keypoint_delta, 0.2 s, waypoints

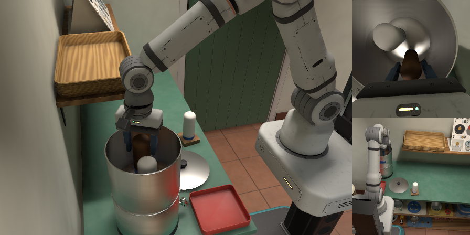R -82 531 578, 0 100 0, -98 0 19, 57. Camera 797, 1 59 80, 100 -2 0

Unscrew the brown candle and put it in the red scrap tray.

R500499500484501465516501534
